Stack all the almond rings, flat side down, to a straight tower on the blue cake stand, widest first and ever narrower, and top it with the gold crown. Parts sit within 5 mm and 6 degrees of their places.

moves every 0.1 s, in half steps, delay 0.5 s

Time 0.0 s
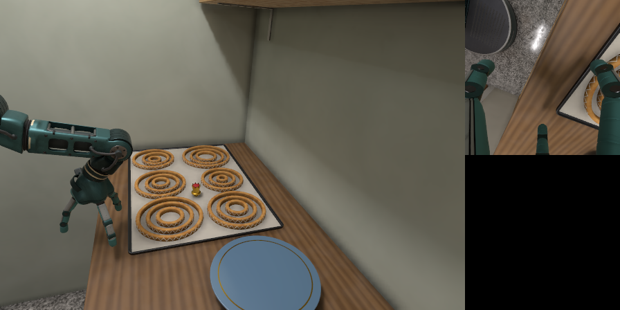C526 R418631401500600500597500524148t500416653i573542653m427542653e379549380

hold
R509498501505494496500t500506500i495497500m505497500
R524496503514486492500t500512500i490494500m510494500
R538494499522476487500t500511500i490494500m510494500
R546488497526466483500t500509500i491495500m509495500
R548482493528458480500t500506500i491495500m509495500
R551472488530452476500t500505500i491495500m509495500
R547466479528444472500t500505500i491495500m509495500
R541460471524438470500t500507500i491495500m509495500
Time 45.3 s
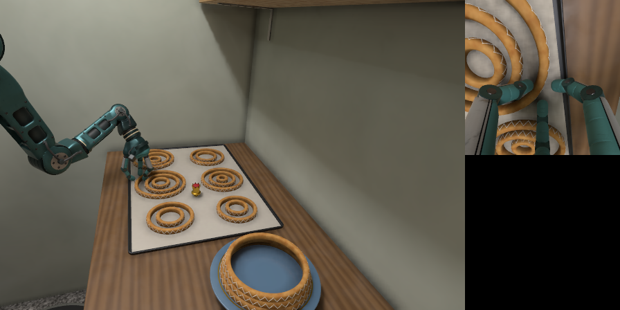C526 R419642486500600500408500539032t500475652i521512652m480512652e371601437

Rt500505500i496498500m504498500
Rt500505500i496498500m504498500
Rt500499500i496498500m499500500
Rt500506497i493496497m507496496
Rt500518490i480488487m522487486
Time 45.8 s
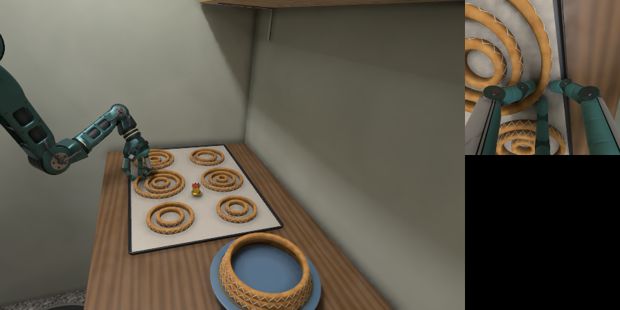C526 R419642486500600500408500539024t500480652i518510652m483510652e371601437

R500502500t500529482i469482474m533481474
Rt500532479i469482473m531482474
Rt500534478i474484477m527484477
Rt500534479i476485479m524485479
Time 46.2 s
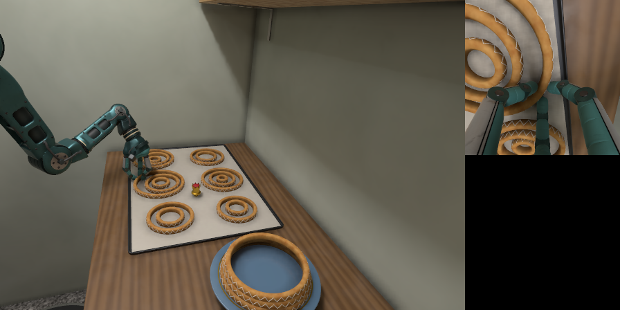C526 R419642486500600500408500539018t500482653i514508653m485509652e371601437

Ri476485479m524484479
Ri477484479m524484479
R500490500t500534478i477484479m523484479
R500472500i477483479m523483479
R502448501i478483480m522483479
R503428497i478483480m522483480
R514420482i479482480m522482480
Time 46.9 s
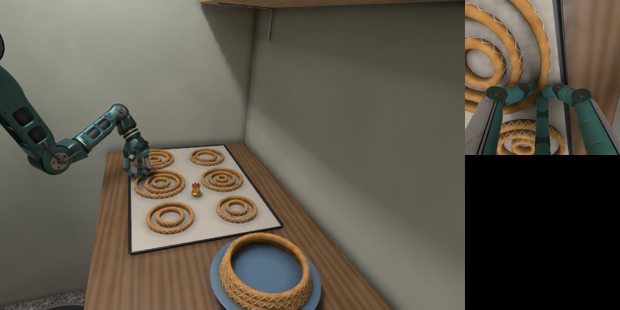C526 R419642486500600500408500539007t500481653i507504649m493504649e371601437

R535424458498498499500i479482480m521482480
R556440434498496499500t500535477i480482480m521481480
R565454421500494500500i480482480m521481480
R570466414i480481481m520481480
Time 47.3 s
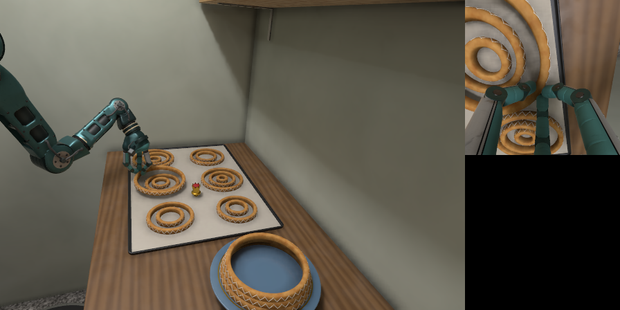C526 R419634486500600500408500539007t500481653i507504649m493504649e372600438

R570474414498496499500i481481481m520481481
R570482414i481481481m519481481
R572488415i481481481m519481481
R573490413t500535476i482481481m519480481
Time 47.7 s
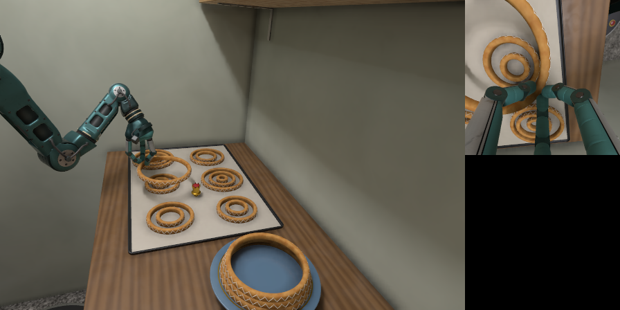C526 R429619474500600500407500536007t500481653i507504649m493504649e378599438

R574492411i482481482m518480481
R572496411t500536476i483481482m518480482
R571498413501502498500i483480482m518480482
R571498413i483480483m517480482
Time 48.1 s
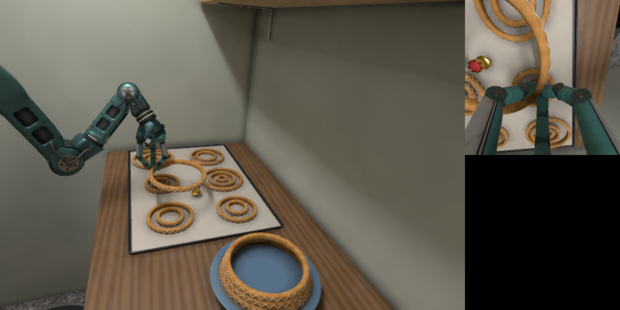C526 R442615458499600500406500535007t500481653i507504649m493504649e384599434

R571498413499502497500i484480483m517480483
R571500413i484480483m516480483
R573502413499502497500t500536475i484480483m516480483
R573500413501504498500i485480484m516479483
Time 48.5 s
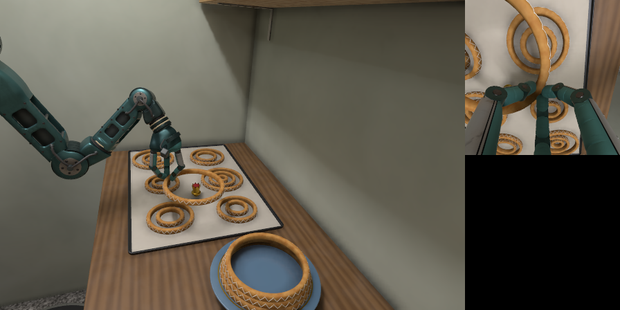C526 R459614438499600500406499535007t500481653i507504649m493504649e394597426

R570500414i485480484m515479484
R571502413498502499500i486480484m515479484
R571502413499502497500i486479484m514479484
R572500415499502497500i486479485m514479484
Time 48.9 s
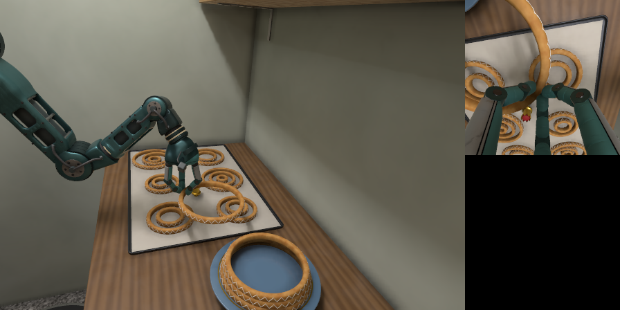C526 R474614419500600500407500536007t500481653i507504649m493504649e403592419

R572500415499504497500i487479485m514479485
R565502421i487479486m513479485
R556504434t500537474i488479485m513478485
R542508452i488479485m512478485
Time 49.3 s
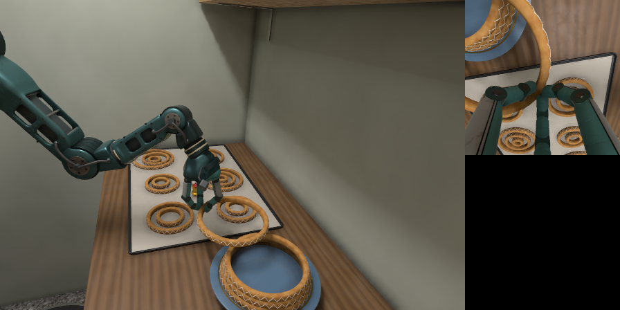C526 R487615403499600500407499538007t500481653i507504649m493504649e411587412

R525516471i489479486m512478486
R512516488i489478486m512478486
R503508497i489478486m511478486
Ri489478486m511478486
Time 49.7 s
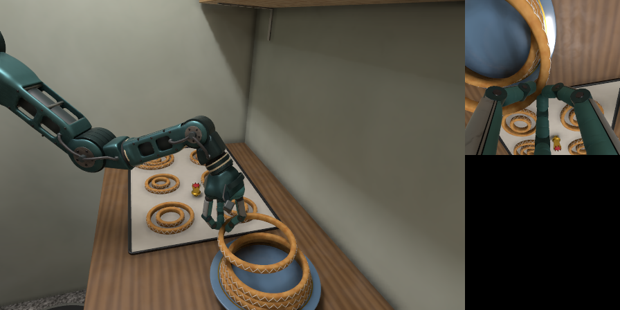C526 R501616386499600500408499540007t500481653i507504649m493504649e422576404

R499500502i489478487m511478486
Ri489478486m511478486
R500504500i489478486m511478486
R500510500t500537473i490478486m511478486
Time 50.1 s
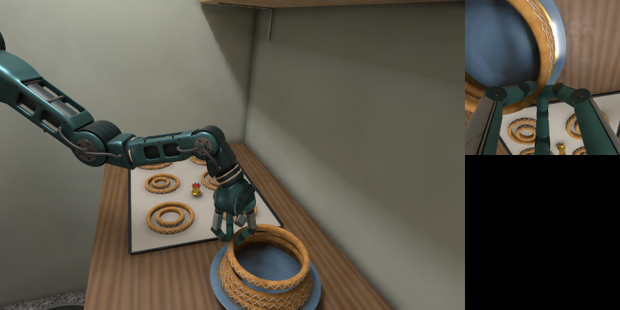C526 R506618380500600500408499540007t500481653i507504649m493504649e426570399

R499516502i490478486m511478486
R497518501i490478486m511478486
R498516499i490478486m511478486
R500512500i490478487m511478487
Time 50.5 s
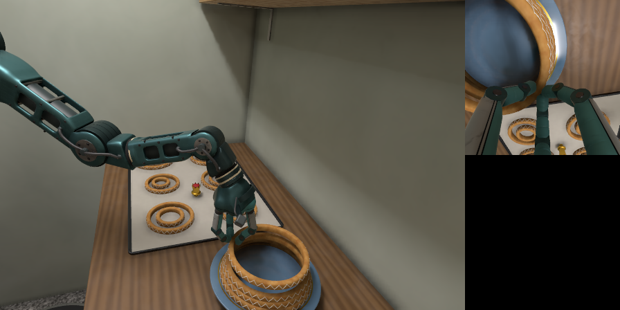C526 R506618380500600500408500540007t500481653i507504649m493504649e426570400

R500508500i490478487m511478486
Ri490478487m511478486
Ri490478487m511478486
Ri490478487m511478486
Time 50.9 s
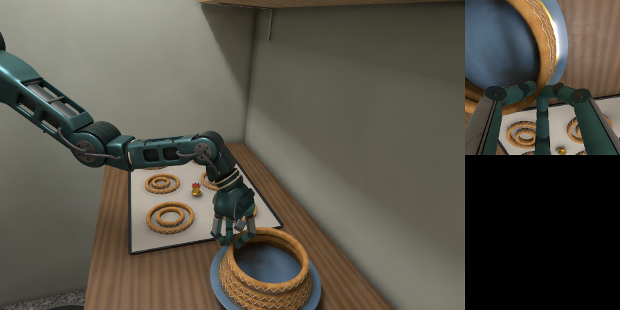C526 R506622380500600500408500539006t500481652i507504649m493504649e425571400

Ri490479487m511478486
Rt500521489i493491494m507490494
Rt500500501i499500500m501500500
Rt500499500i501501500m499501500
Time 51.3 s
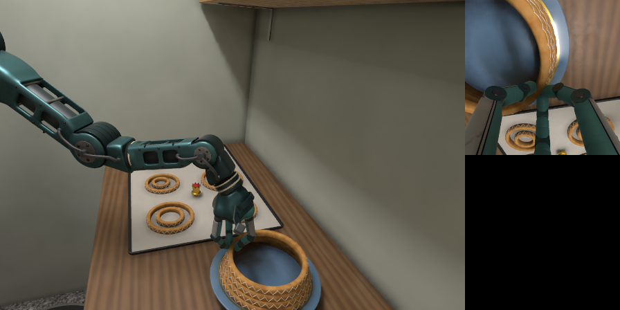C526 R506623380500600500408500540006t500481652i507504649m493504649e425571400

R500500500t500499500i502501500m498501500
Rt500499499i502501500m498501500
Rt500498499i503502500m497502500
Rt500495499i509505501m490506501
Ri510506502m489506502
Rt500498501i509505503
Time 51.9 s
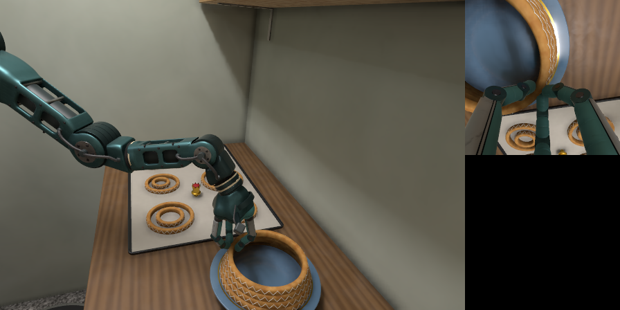C526 R506623380500600500408500540011t500478653i508505649m492505649e425571400

Rt500501500i506503502m495503502
R499488502t500502500
R499470502i502501501
R489456515
R472452536500496500500
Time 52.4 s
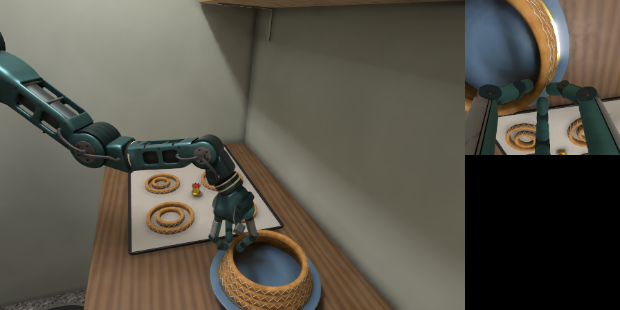C526 R506623380500600500408500540027t500474652i516509650m483510651e425571400

R453460561500492500500
R438470580499490502500
R430480590499490502500
R428482596501490503500
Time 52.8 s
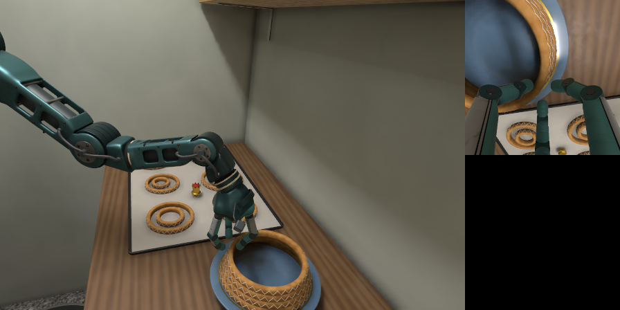C526 R506620381500600500408500540031t500475652i521512652m480512652e425571400

R429484594501488503500
R429484592499488502500
R429484594499488502500
R430484594501488503500
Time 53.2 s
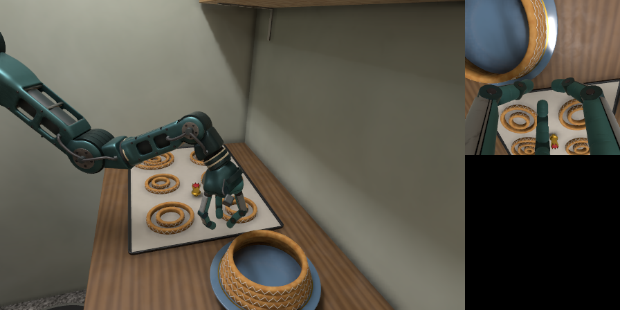C526 R496612394501600499406501535032t500476652i521512653m480512652e417581408

R430484594501486503500
R429486594501484503500
R429488594502480501500
R430490594500478500500
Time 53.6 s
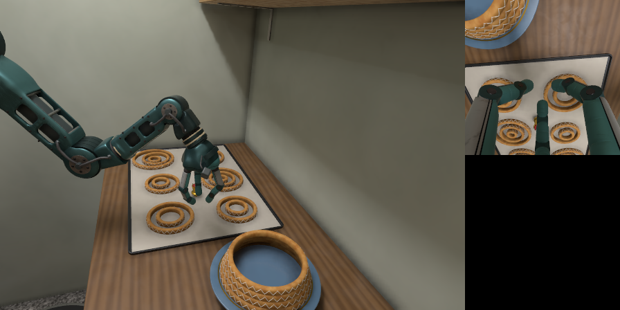C526 R481608413501600499404501527032t500476652i521512653m480512652e408589417

R431490593499478502500
R429492594501476503500
R429492594501474503500
R429494594501470503500
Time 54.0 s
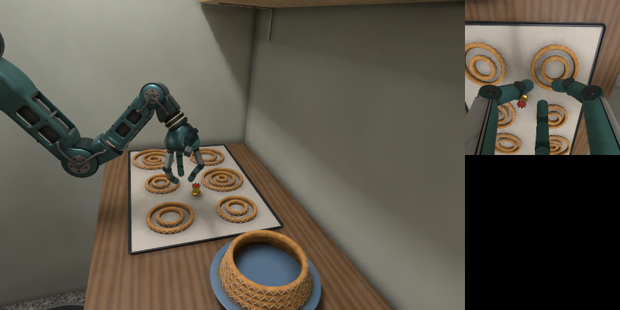C526 R466605432501600500401501517032t500476652i521512653m480512652e401593425

R431494593500470500500
R429496592500468500500
R429498592502466501500
R429500592501464503500
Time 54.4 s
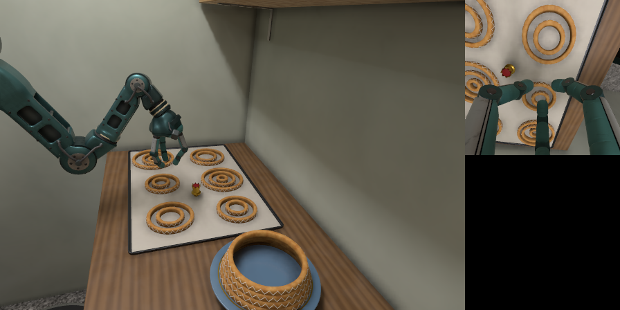C526 R452603452501600500400501500032t500476652i521512653m480512652e394595433

R431500593501462503500
R431498593500462500500
R429498594502462501500
R429500592502462501500
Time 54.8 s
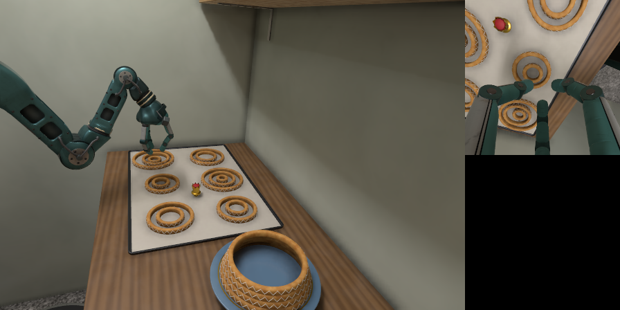C526 R439602469501600499402501481032t500476652i521512653m480512652e389595439

R436500586502466501500
R446502573502470501500
R458508554502478501500
R475516533502486501500
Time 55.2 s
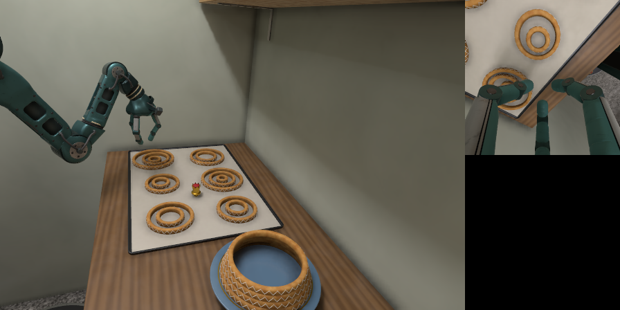C526 R422602490501600499412500452032t500476652i521512653m480512652e381594449

R488516514500494500500
R496510505
hold
hold
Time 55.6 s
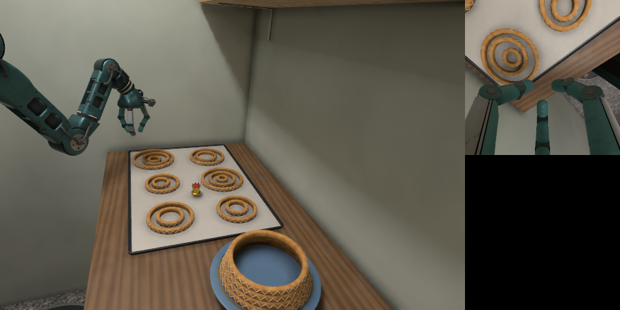C526 R410602507500600500426500433032t500476652i521512653m480512652e377592455

hold
R500504500
R500514500e501514498
R501528498e502530501
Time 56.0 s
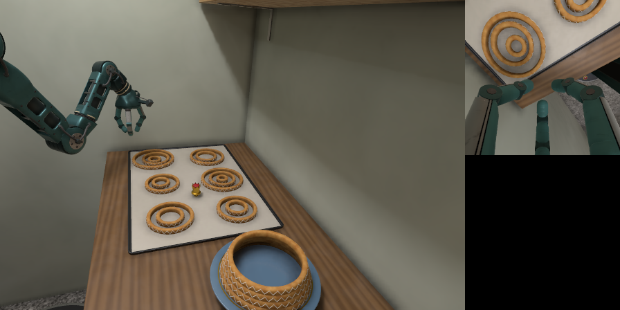C526 R407605510501600499429500430032t500476652i521512653m480512652e375593455

R501542498e502544501
R502552501e500548496
R499554502e499548493
R500548500e500544496
R498544499e501542498
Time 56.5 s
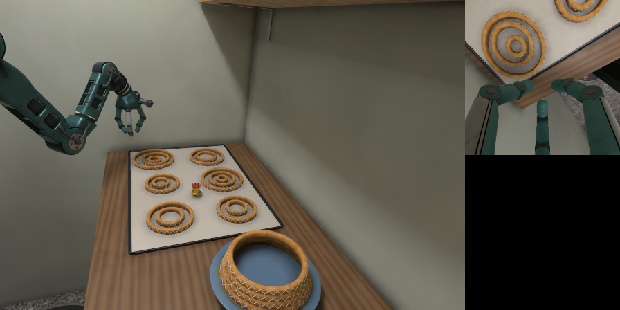C526 R407607510501600500429500430032t500476652i521512653m480512652e375596454

R500540500e502542501
R500542500e502544501
R500542500e502544501
R500542500e502542501
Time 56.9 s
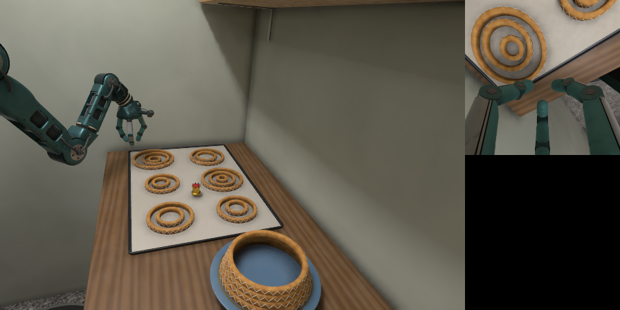C526 R407617510501600500429500430032t500476652i521512653m480512652e375605453

R500542500e502542501
R500536500e503540503
R500522500e504530506
hold
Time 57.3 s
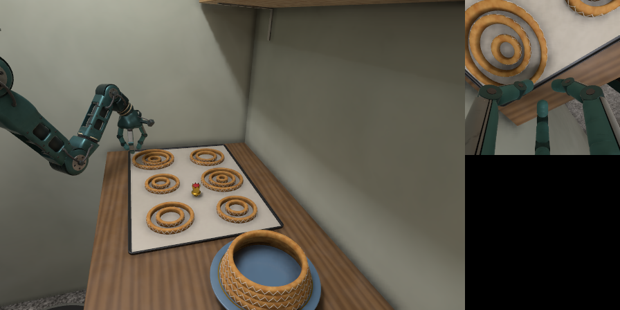C526 R407625510501600500429500430032t500476652i521512653m480512652e375612453

hold
hold
hold
hold
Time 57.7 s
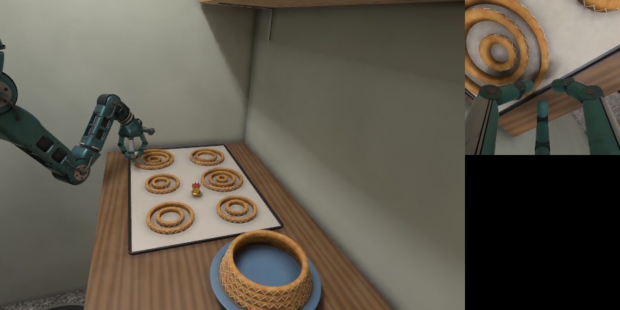C526 R407634510501600500429500430032t500476652i521512653m480512652e375622454

R501512498502498501500
R499522497501498503500
R499528497
R498528499
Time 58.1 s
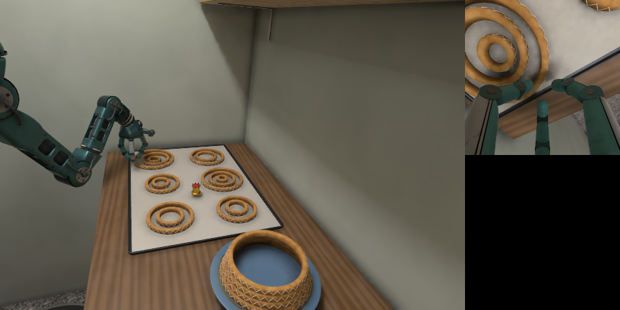C526 R407635510501600500429500430032t500476652i521512653m480512652e375623454

R500524500
R500516500
R501508498
Rm498501501
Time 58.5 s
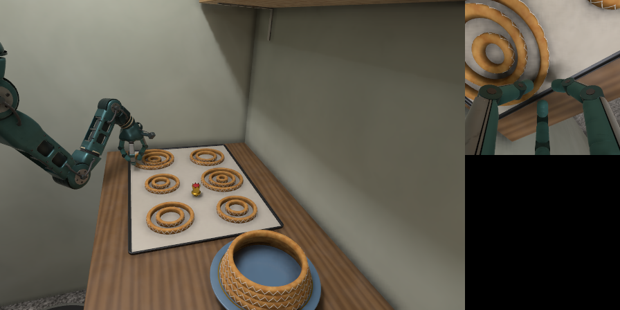C526 R407638510499600500429500429032t500476652i521512653m480512652e375624452

Rm497502502
hold
Rt500502500i497498500m499500502
Rt500504500i495497500m502499501
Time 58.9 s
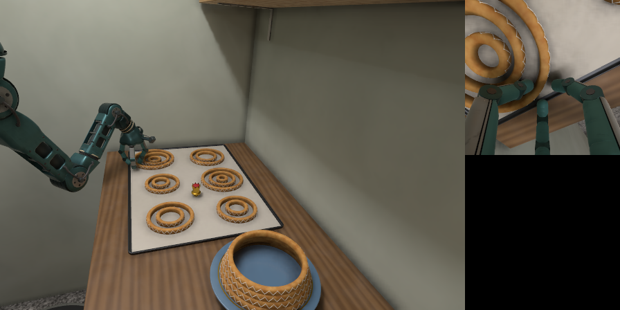C526 R407641510499600500429500429031t500476652i521512653m481511651e374625450

Rt500504500m502499501
R498504499t500504500i495497500m503498501
Rt500499500i495497500m503498501
Ri495497500m503498501
Ri495497500m499501500
Ri495497500
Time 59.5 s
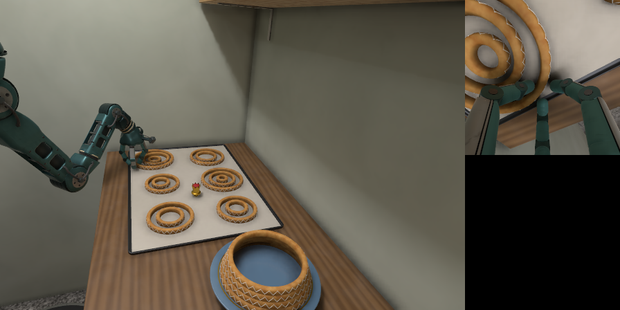C526 R407641510499600500429500429024t500479652i517510653m483510652e374625450

Ri499499499m501500500
Rt500511496i487493492m514492493
Rt500521490i476486482m526485483
Rt500527485i469482474m531482475
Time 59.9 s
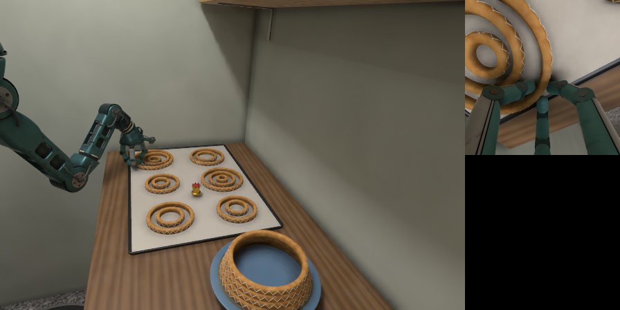C526 R407642510499600500429500429018t500478652i512507653m487508653e374625450

Rt500528484i473484477m524486480
Rt500529483i475485478m523487481
Rt500528484
Ri476485479m522486482
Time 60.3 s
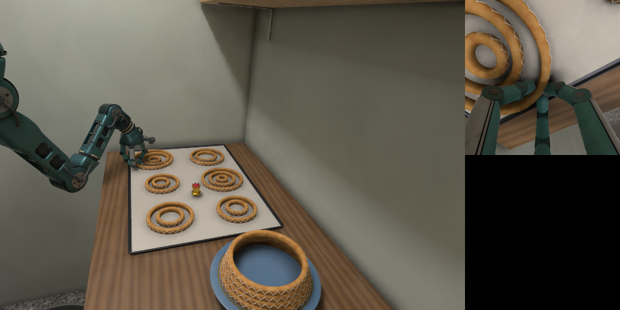C526 R407642510499600500429500429009t500479652i507504650m493504649e374625450

Ri476484479m522486482
R500498500i476484479m522486482
R500482500i477484479m522486482
R503462499i477484479m521486482
R514442493501502498500i477483479m521485482
R527434483500508500500i477483480m521485482
R554446468500516500500i477483480m521485482
R580466453500522500500i478482480m521485482
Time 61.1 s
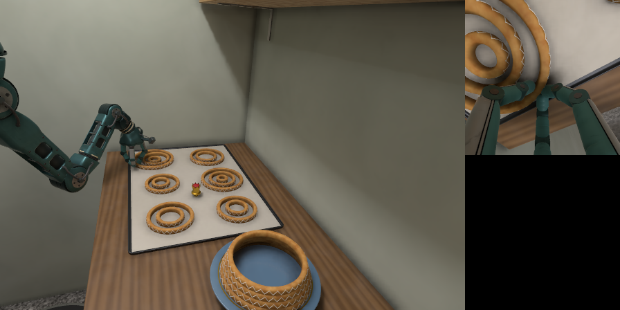C526 R407641510499600500429499429007t500478652i506503650m494503649e374625451

R593480443500526500500t500528483i478482479m520485482
R596484442500526500500i478482479m520484482
R594484441500526500500i478482480m520484482
R594484441499526497500i479482479m520484482
